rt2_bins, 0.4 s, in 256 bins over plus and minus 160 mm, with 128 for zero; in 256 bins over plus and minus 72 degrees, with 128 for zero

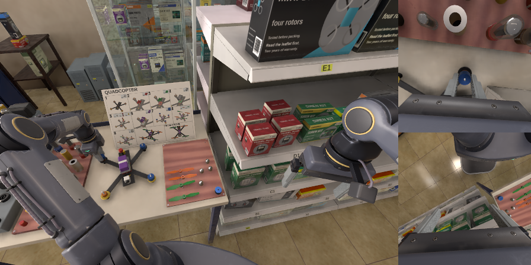R 307 -204 305, 0 0 -100, 0 100 0, 110. L 418 573 49, 0 0 -100, 89 45 0, 27. Base. Camera 50 19 701, 68 16 -72, 23 -97 0

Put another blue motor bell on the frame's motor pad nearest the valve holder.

0 128 128 128 128 128 128 0 128 128 121 128 128 128 255 128 128 128
